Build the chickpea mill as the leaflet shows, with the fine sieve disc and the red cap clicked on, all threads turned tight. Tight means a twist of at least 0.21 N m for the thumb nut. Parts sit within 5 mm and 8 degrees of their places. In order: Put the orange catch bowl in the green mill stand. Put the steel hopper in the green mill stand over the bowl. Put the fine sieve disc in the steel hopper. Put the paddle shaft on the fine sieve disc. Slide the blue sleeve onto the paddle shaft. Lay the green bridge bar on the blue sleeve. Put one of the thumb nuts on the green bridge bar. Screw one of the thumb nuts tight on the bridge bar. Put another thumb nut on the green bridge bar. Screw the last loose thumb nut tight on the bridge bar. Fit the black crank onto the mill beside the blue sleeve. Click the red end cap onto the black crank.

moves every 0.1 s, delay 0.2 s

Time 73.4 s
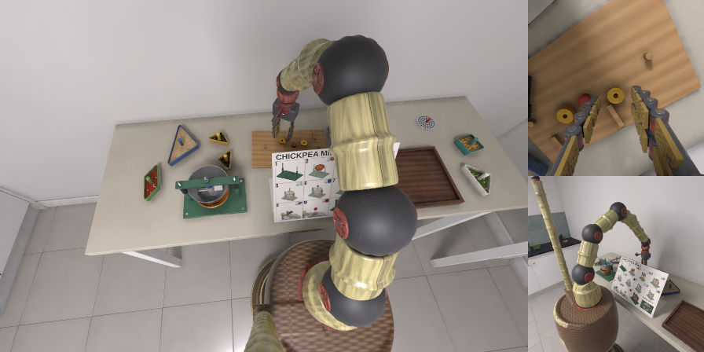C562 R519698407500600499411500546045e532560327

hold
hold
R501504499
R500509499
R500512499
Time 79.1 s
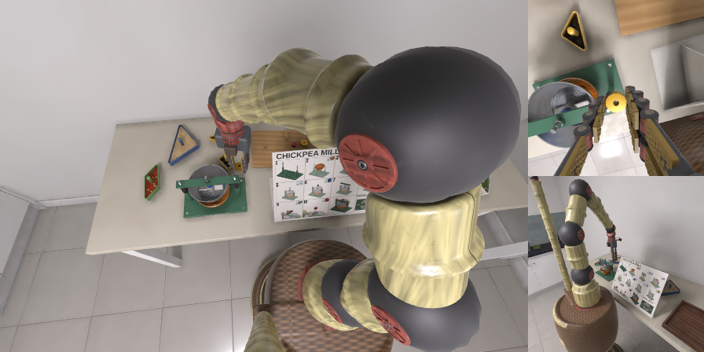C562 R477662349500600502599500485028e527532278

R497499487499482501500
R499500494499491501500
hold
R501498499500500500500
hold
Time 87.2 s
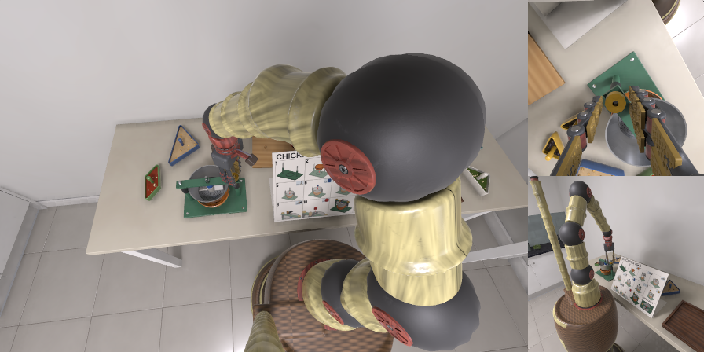C562 R472670343499600501465501406039e523534280

R501498499501444500500
R502498499501444499500
R501498499501444499500
R501499499500445500500
R501499499500445500500
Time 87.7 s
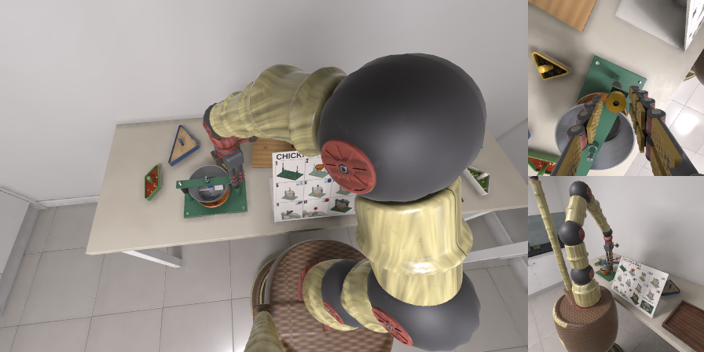C562 R472670343499600501563502422039e524534280

R502498499500444500500
R501498499501446500500
R501498499501456500500
R501498498500468500500
R501498499500483499500
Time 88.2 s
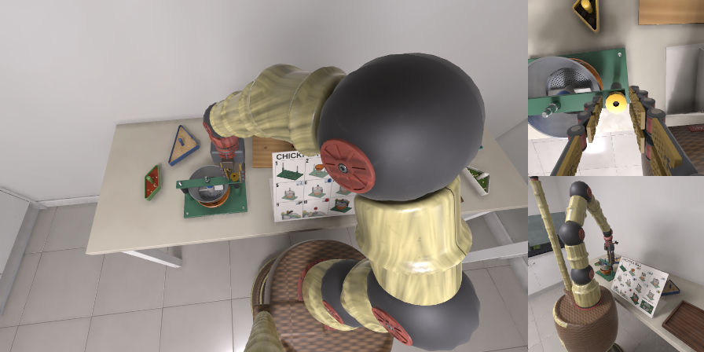C562 R472670343499600501599501513039e524534280

R501498499
R501498499
hold
hold
R501498499500500500461
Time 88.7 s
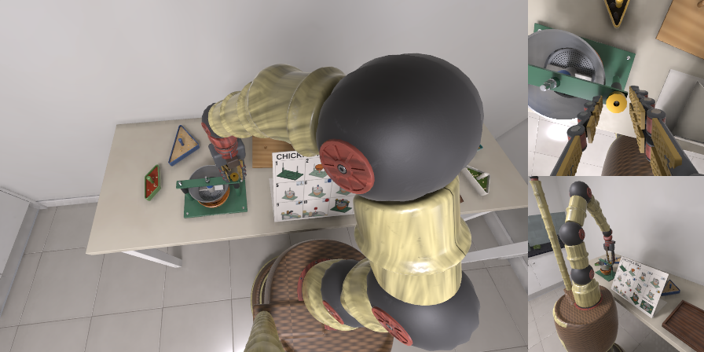C562 R472670343500600501591500542039e523534280

hold
hold
hold
hold
hold
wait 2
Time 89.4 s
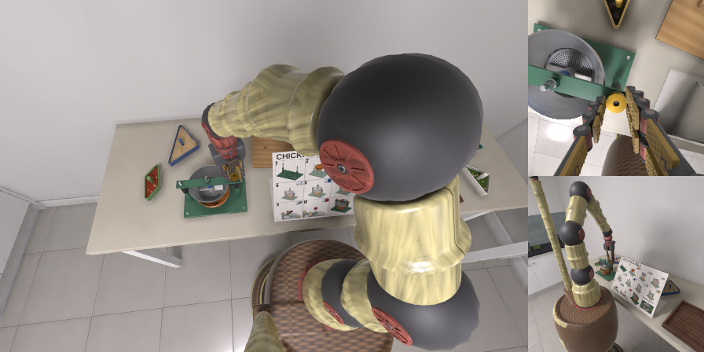C562 R472670343500600501591500542029e523534280

hold
hold
R501498499500506500500
R501498499500517500500
R501498499500531500500
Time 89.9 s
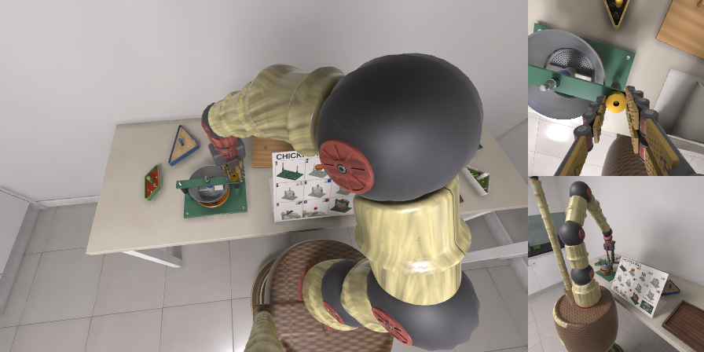C562 R472670343500600501591500542028e523534280

R501498499500545501500
R501498499500553501500
R501498499500555500500
R501498499500555501500
R501498498501556501500
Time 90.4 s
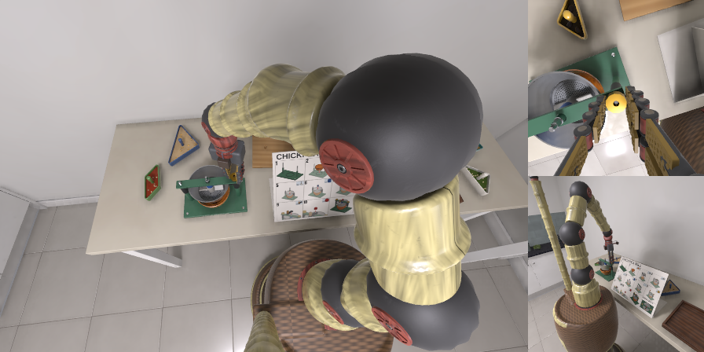C562 R472670343500600501598500480028e523534280

R501498498501556501500
R501498499500555501500
R501498499500555501500
R501498499500556501500
R501498499500556501500
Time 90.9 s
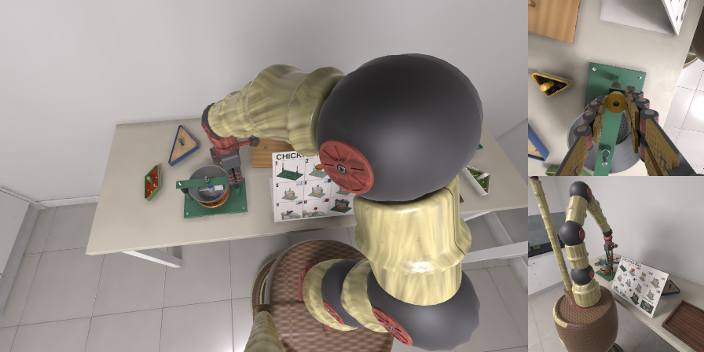C562 R472670343500600501523501403028e523534280

R501498499501556501500
R501498499501555501500
R501498499500555501500
R501498499500556501500
R501498499500556500500
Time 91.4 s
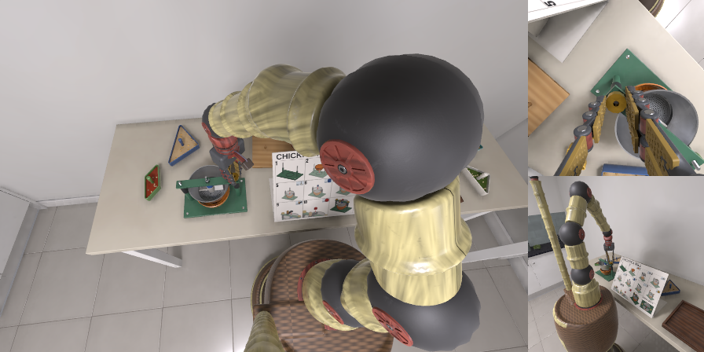C562 R472670343500600501428501430028e523534280

R501498499500555501500
R501498499501555501500
R501498499501556501500
R501498499500556501500
R501498499500556501500
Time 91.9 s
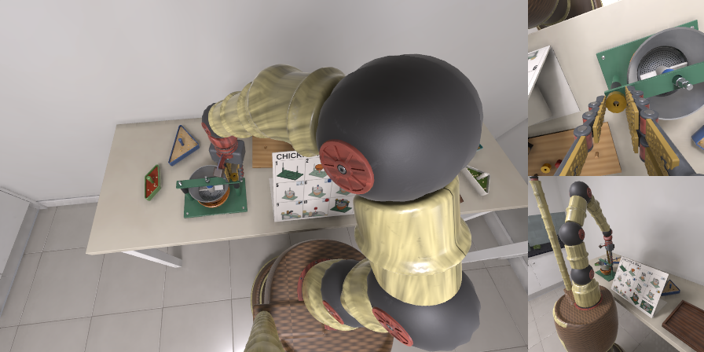C562 R473670343500600501403500526028e523534280

R501498499501556501500
R501498499501555501500
R501497499501555501500
R501497499501556501500
R501497499501556501500
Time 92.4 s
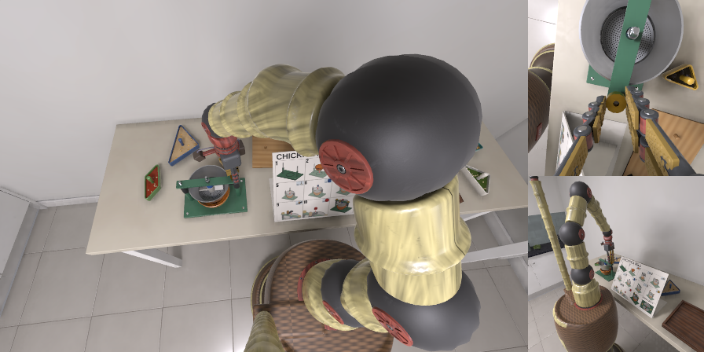C562 R472670343500600501473499596028e523534280

R501497499501549500500
R501497499501538500500
R501497499501524500500
R501497499500511500500
hold
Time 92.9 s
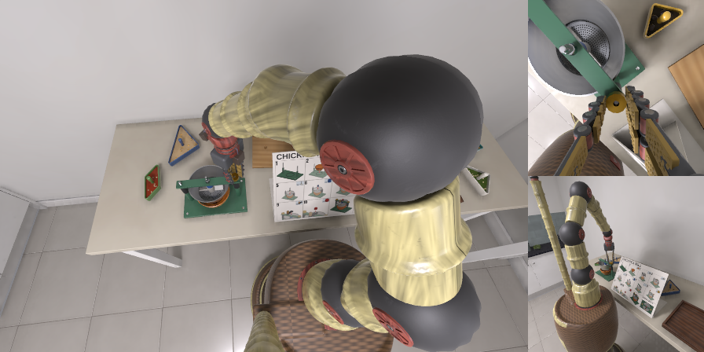C562 R472670343500600501556499583028e523534280

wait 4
R501496499
hold
hold
R501496499501500500511
hold
hold
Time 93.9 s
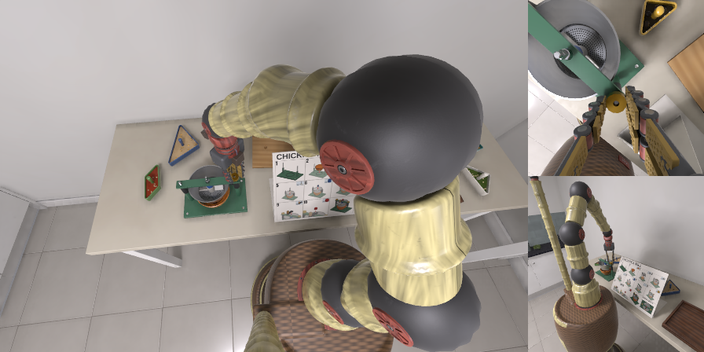C562 R472670343500600501560499580028e523534280

R501496499500500500500
hold
hold
hold
hold
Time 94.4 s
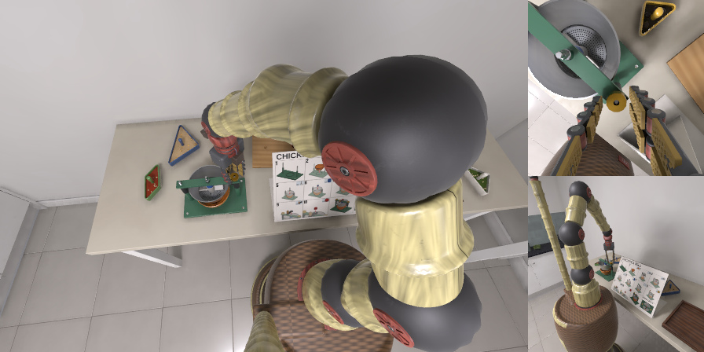C562 R472669343500600501560499580039e524534280

R502499499500494500500
R502498499500483500500
R501498499500469500500
R501498499500455500500
R501499498500447500500
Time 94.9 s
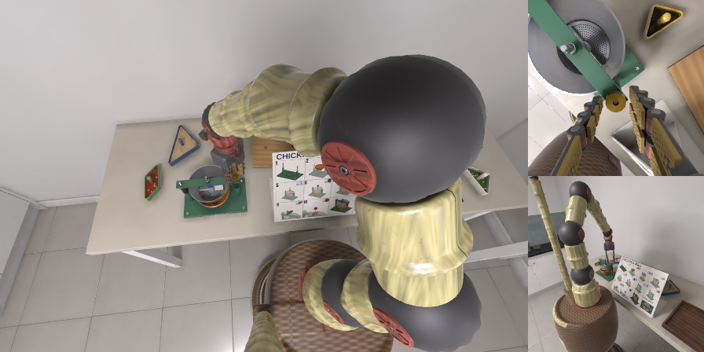C562 R472669343500600501545499589039e524534280

R501499499500445500500
R501498499500444500500
R501498499500444499500
R502498499500445499500
R501498499500445500500
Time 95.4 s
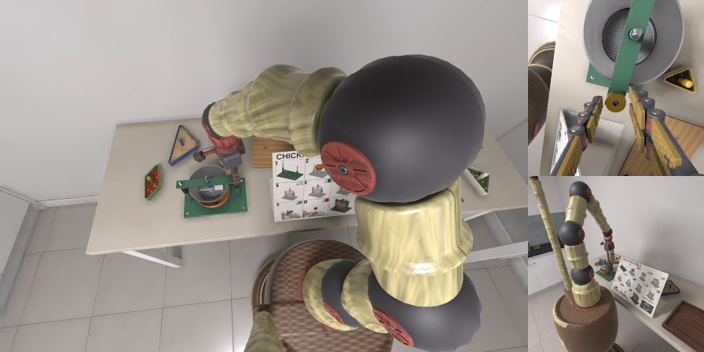C562 R472669343500600501450499587039e524534280

R501498499500444500500
R502498499500444500500
R502499499500445500500
R501499499500445500500
R501498499500444500500
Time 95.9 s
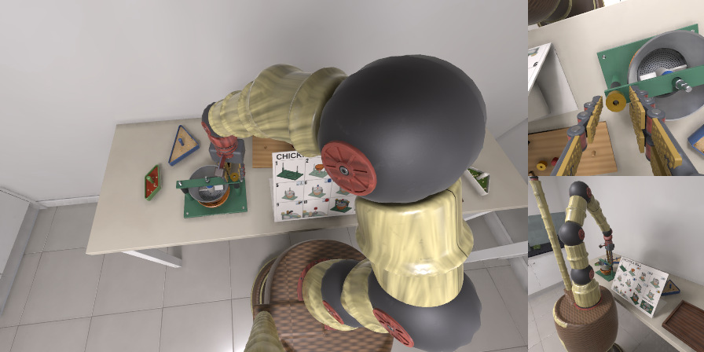C562 R473669343500600501400500502039e524534280

R501498499500444499500
R501498499500445499500
R501499499500445500500
R501498499500444500500
R501498499500444500500
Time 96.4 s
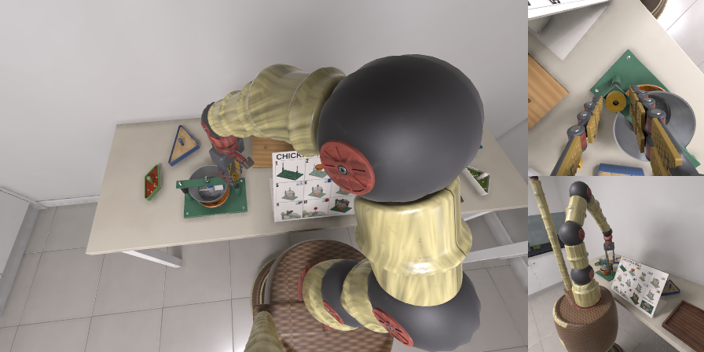C562 R472669343500600501439501421039e523534280

R501498499500444500500
R501499499500445500500
R501499499501445500500
R501498499501444500500
R501498498500444500500
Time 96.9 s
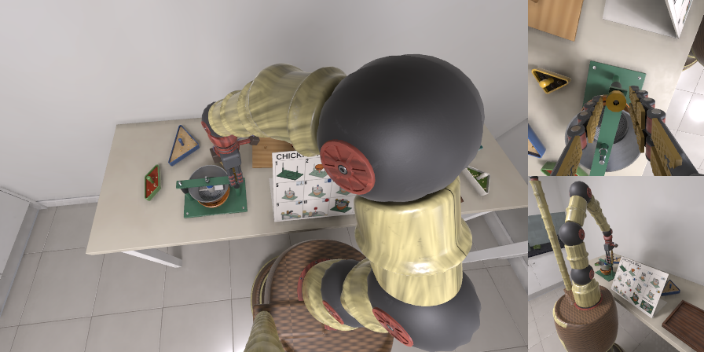C562 R472670343500600501546501411039e523534280

R501498499500445499500
R502499499500445499500
R501498499500444500500
R501498499500450500500
R501498499500462500500
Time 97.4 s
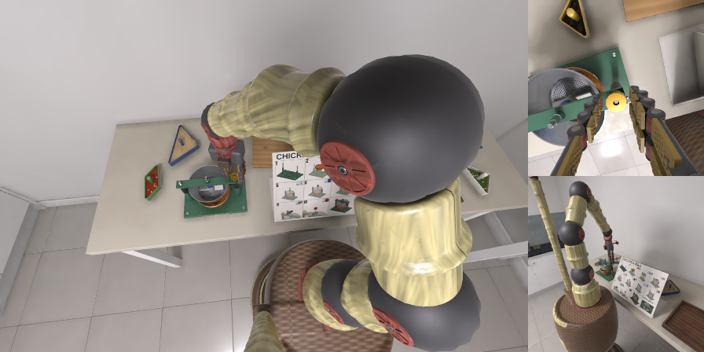C562 R472670343500600501600500495039e523534280

R501499499500476500500
R502499499500489500500
R502499499
hold
hold
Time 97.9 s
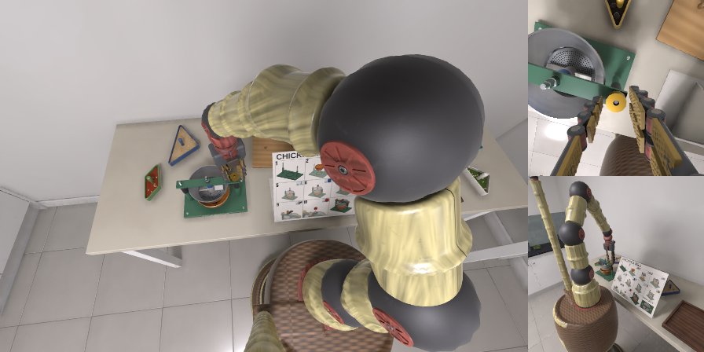C562 R473670343500600501590499544039e523534280

hold
R501499499
R501500499
hold
hold
hold
R501498499500500500461
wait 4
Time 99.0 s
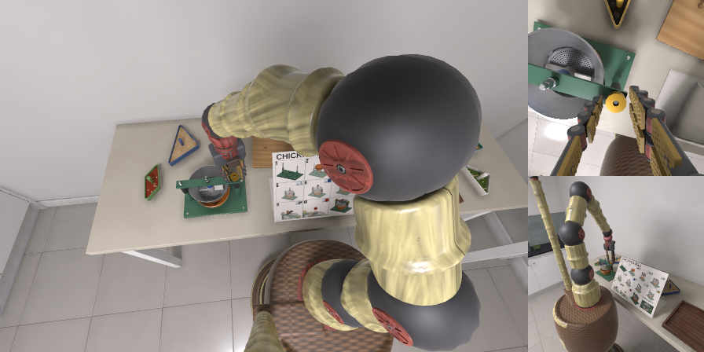C562 R472670343500600501590499543039e523534280

hold
hold
hold
hold
hold
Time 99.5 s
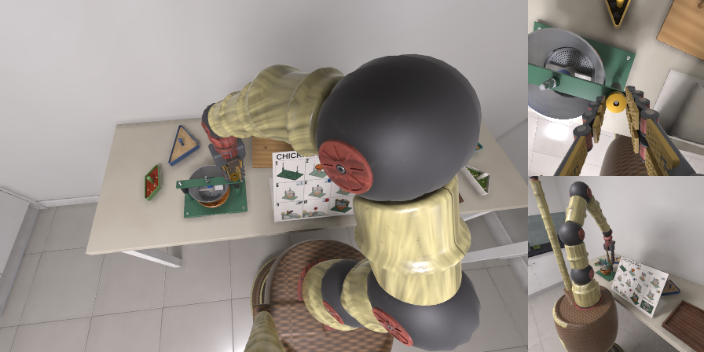C562 R472670343500600501590499543028e523534280

R502498499500506500500
R502498499500517501500
R502498499500532501500
R501498499500545501500
R501498499500553501500
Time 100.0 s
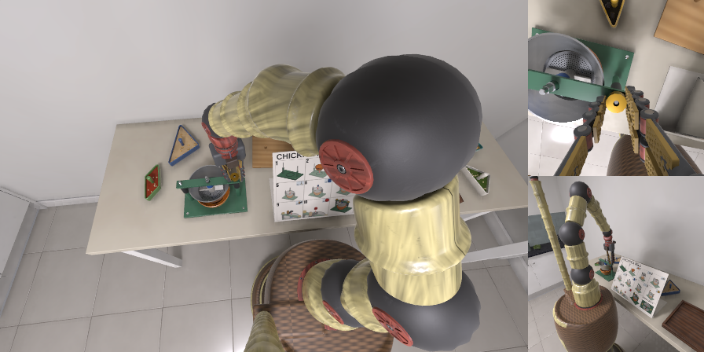C562 R473670343500600501594500533028e524534280

R501498499500556501500
R501498499500556501500
R501498499501555501500
R501498499501555501500
R501498499501556501500
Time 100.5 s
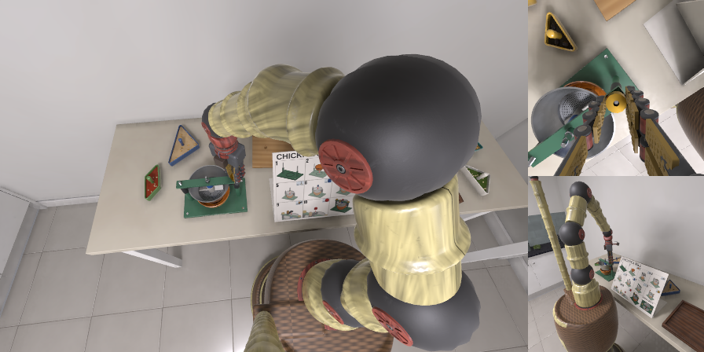C562 R472670343500600501582500443028e523534280

R501498499500556501500
R501498499501556501500
R501498498501556501500
R501498499501556501500
R501498499500555501500
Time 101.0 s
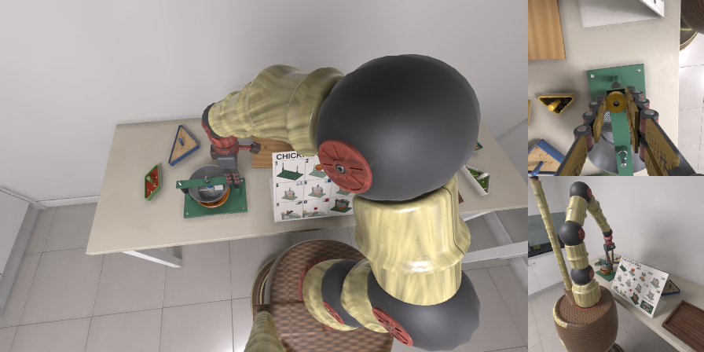C562 R472670343500600501503501400028e523534280

R501498499500555501500
R501498499500556501500
R501498499500556501500
R501498499500556501500
R501498499501556501500
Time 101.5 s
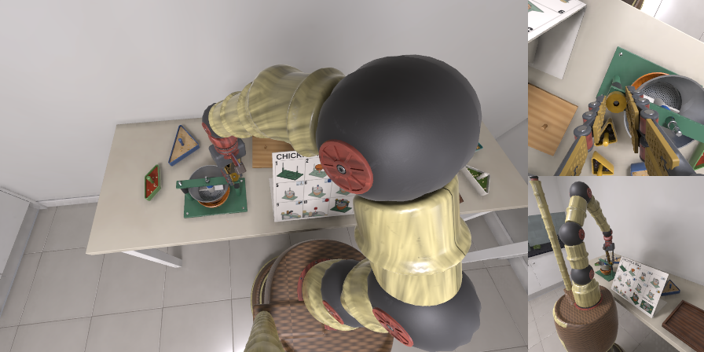C562 R473670343500600501410500455028e523534280

R501498499501555501500
R501498499500555501500
R501498499500556501500
R501498499501556501500
R501498499501556501500
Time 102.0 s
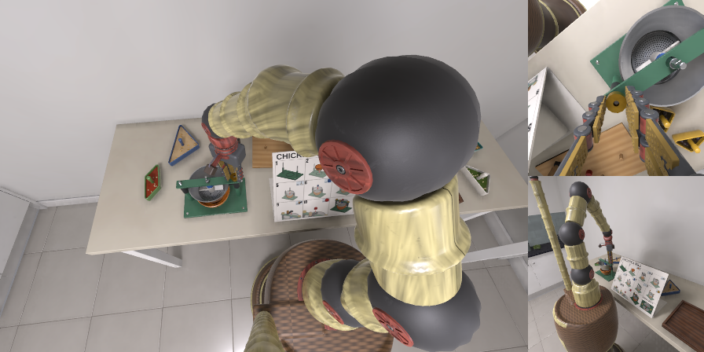C562 R473670343500600501416500554028e523534280

R501498499501556501500
R501497499501555501500
R501497499501555501500
R501497499501550500500
R501497499501539500500
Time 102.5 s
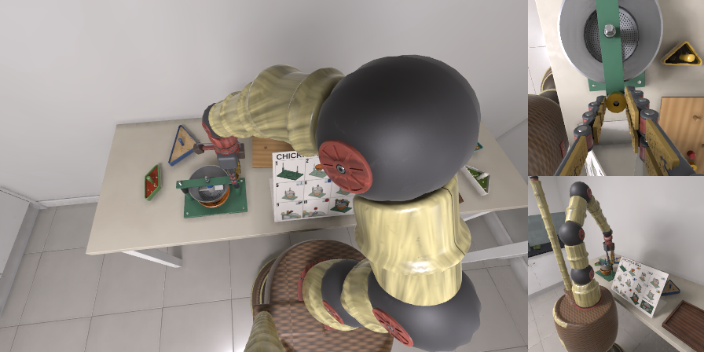C562 R473670343500600500504500600028e523534280

R501497499501524500500
R501497499501511500500
hold
hold
hold
